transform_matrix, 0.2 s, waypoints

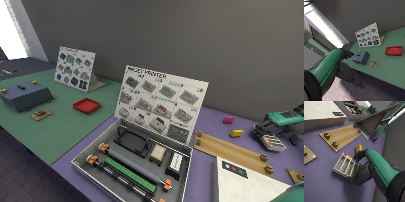R 298 -686 53, -1 2 -100, 48 88 1, 61, tips 15 9 124, 24 85 125, 6 85 125, -10 42 56, -22 42 51. L 532 394 374, 34 1 -94, -94 -1 -34, 96, tips 15 12 123, 21 -106 124, 4 -106 125, -13 -107 122, -28 -104 102. Base. Camera 170 -32 439, 77 -30 -56, -32 -94 6
right matrix: -0.875 0.483 -0.013 0.298 0.483 0.875 0.021 -0.686 0.022 0.012 -1.000 0.053; gripper: 0.061; thumb: 0.015 0.009 0.124; index: 0.024 0.085 0.125; middle: 0.006 0.085 0.125; ring: -0.010 0.042 0.056; little: -0.022 0.042 0.051
left matrix: 0.014 -0.941 0.337 0.532 -1.000 -0.011 0.011 0.394 -0.007 -0.337 -0.942 0.374; gripper: 0.096; thumb: 0.015 0.012 0.123; index: 0.021 -0.106 0.124; middle: 0.004 -0.106 0.125; ring: -0.013 -0.107 0.122; little: -0.028 -0.104 0.102
base: 0.000 0.000 0.000

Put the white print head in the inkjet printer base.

right matrix: -0.875 0.484 -0.013 0.298 0.483 0.875 0.021 -0.678 0.022 0.012 -1.000 0.112; gripper: 0.046; thumb: 0.017 0.033 0.121; index: 0.023 0.072 0.124; middle: 0.005 0.072 0.123; little: -0.022 0.041 0.052
left matrix: 0.014 -0.941 0.338 0.532 -1.000 -0.011 0.010 0.395 -0.005 -0.338 -0.941 0.374
